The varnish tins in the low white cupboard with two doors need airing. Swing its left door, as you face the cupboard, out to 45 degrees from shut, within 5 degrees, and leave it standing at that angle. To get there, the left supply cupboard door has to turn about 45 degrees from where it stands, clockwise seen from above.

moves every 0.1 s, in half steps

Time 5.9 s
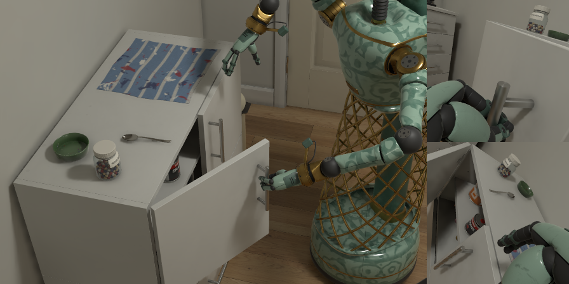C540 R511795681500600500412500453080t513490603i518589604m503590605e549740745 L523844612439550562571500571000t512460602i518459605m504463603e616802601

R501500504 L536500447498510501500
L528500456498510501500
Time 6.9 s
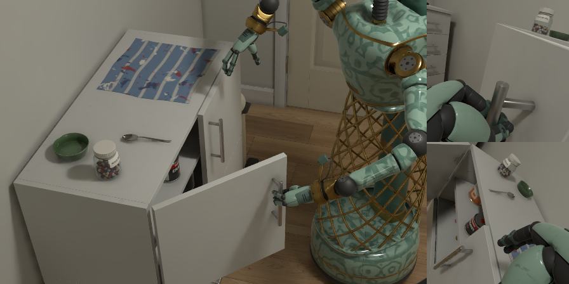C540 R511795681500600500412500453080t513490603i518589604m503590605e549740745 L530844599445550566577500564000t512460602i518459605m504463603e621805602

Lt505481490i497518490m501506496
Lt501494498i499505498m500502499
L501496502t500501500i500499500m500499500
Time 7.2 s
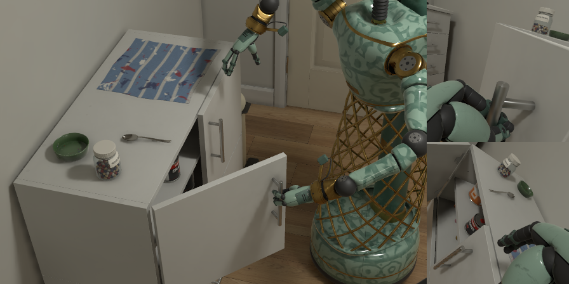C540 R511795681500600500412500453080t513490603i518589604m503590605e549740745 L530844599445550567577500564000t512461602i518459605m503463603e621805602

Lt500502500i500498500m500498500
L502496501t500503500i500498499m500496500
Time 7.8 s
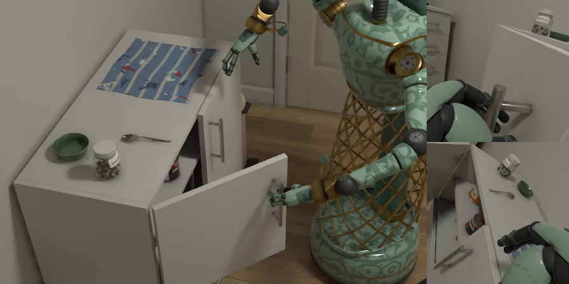C540 R511795681500600500412500453080t513490603i518589604m503590605e549740745 L531843598444550566577500564023t513478604i519442606m502443605e622804601

L512490491i499491500m501490500
L520488480
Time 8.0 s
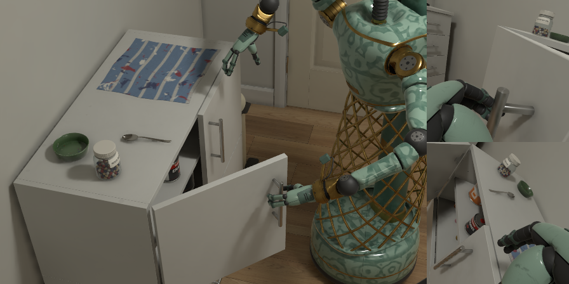C540 R511795681500600500412500453080t513490603i518589604m503590605e549740745 L532842597444550566577500564040t513487604i518434605m503435605e623804601

L532484471m500498500
L543480466m500499500
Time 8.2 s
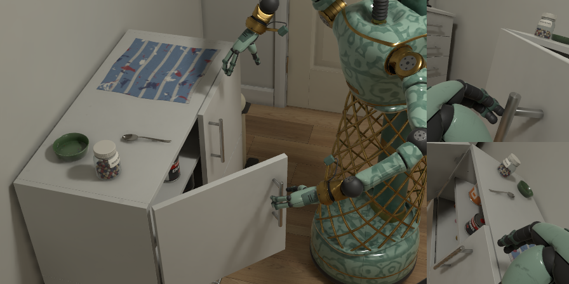C540 R511795681500600500412500453080t513490603i518589604m503590605e549740745 L535841594444550566577500564043t512488604i518433605m503433605e625803601

L555476465
L562474467
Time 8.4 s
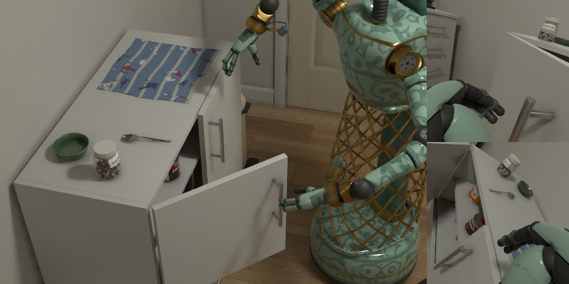C540 R511795681500600500412500453080t513490603i518589604m503590605e549740745 L541838589444550566577500564043t512489604i518433606m503433605e629801600

L564476475
L558480485
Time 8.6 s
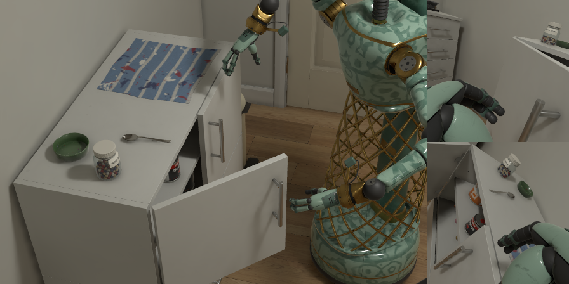C540 R511795681500600500412500453080t513490603i518589604m503590605e549740745 L548836586444550566577500564043t512489604i518433606m503433605e634798599

L546484492
L532490498
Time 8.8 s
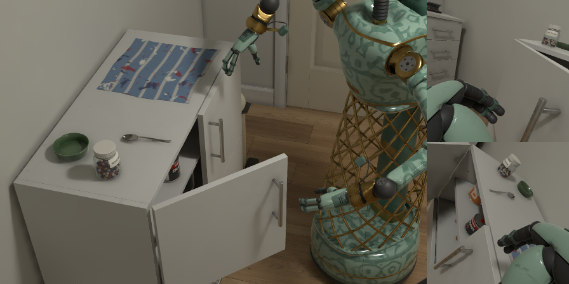C540 R511795681500600500412500453080t513490603i518589604m503590605e549740745 L553834584444550566576500564043t512489604i518433606m503433605e638796599

L521494501
L513496501
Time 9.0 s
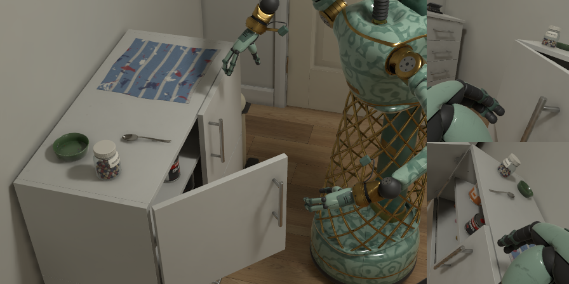C540 R511795681500600500412500453080t513490603i518589604m503590605e549740745 L555833584444550566577500564043t512489604i518433606m503433605e640795600

hold
hold
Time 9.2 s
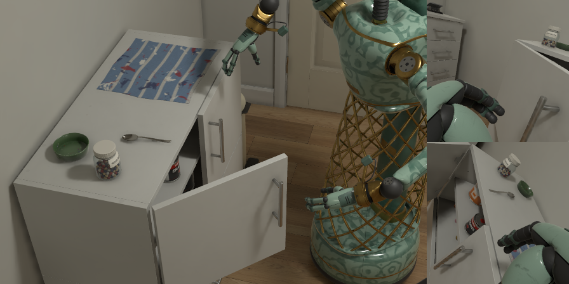C540 R511795681500600500412500453080t513490603i518589604m503590605e549740745 L556833584444550566577500564043t512489604i518433606m503433605e640795600

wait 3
L502498506
hold
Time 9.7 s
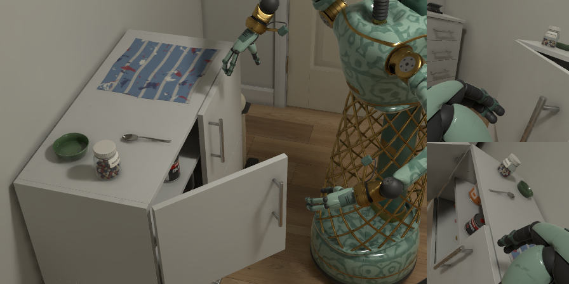C540 R511795681500600500412500453080t513490603i518589604m503590605e549740745 L556833584444550566577500564043t512489604i518433606m503433605e640795600

hold
hold
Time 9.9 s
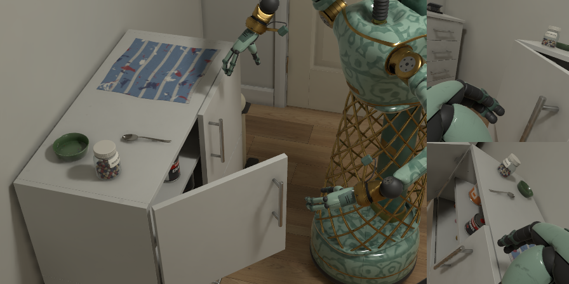C540 R511795681500600500412500453080t513490603i518589604m503590605e549740745 L556833584444550566577500564043t512489604i518433606m503433605e640795600

hold
hold
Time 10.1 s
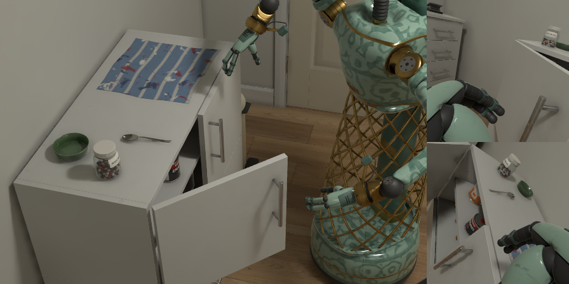C540 R511795681500600500412500453080t513490603i518589604m503590605e549740745 L556833584444550566577500564043t512489604i518433606m503433605e640795600

hold
hold
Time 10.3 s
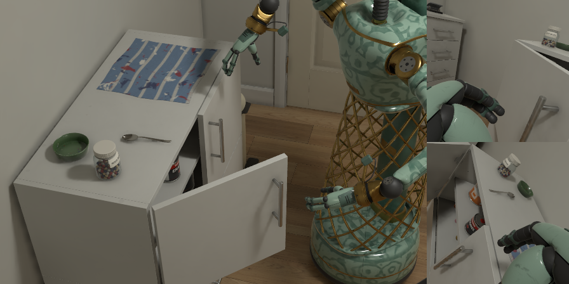C540 R511795681500600500412500453080t513490603i518589604m503590605e549740745 L556833584444550566577500564043t512489604i518433606m503433605e640795600

hold
hold
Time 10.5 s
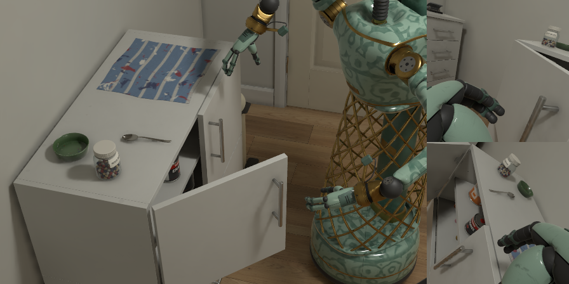C540 R511795681500600500412500453080t513490603i518589604m503590605e549740745 L556833584444550566577500564043t512489604i518433606m503433605e640795600

done
